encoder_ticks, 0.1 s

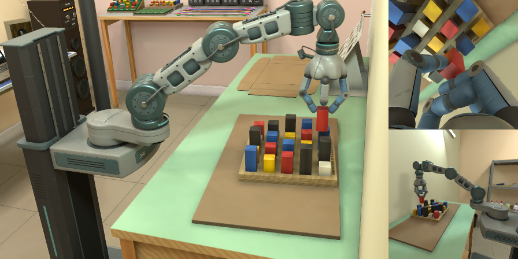R joints 9 -25 48 37 5 95 6, 704 108 1032, -1 1 -100, 99 10 -1, 28, tips 0 -24 158, -16 0 128, 0 22 157, 22 0 96. Torso joints 572. Base. Camera 803 -1114 1536, -34 84 -42, 94 35 -7
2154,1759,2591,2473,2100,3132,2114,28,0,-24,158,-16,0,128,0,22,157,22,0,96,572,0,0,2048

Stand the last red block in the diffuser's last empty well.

2163,1764,2592,2567,2106,3032,2080,13,0,-21,157,-19,0,125,0,15,154,23,0,99,573,0,0,2048
